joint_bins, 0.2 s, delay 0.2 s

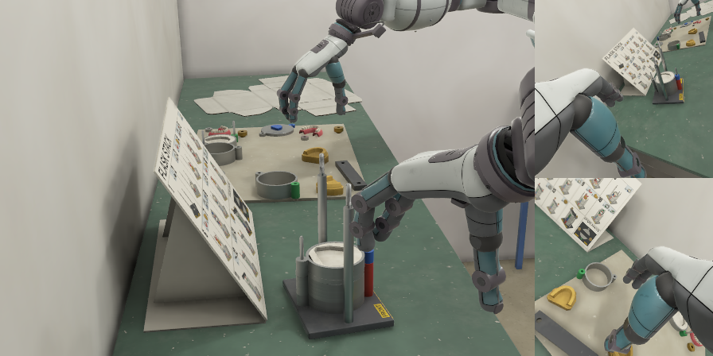R joints 132 94 -106 126 77 -54 19, 572 -429 163, 1 0 -100, 96 30 1, 100, tips 21 -3 153, 30 118 155, 5 118 154. L joints 82 99 -53 107 134 -60 -46, 551 501 262, 3 -23 -97, -66 73 -19, 119, tips 22 14 152, 30 -130 154, 6 -130 154. Torso joints 451. Base. Camera 735 1163 620, -3 -93 -36, -100 4 -4

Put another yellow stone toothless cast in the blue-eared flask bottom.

128 133 120 114 140 136 99 215 128 128 128 128 128 128 128 128 128 128 128 128 128 128 128 128 255 128 128 128 128 128 128 128 128 128 129 128 128 128
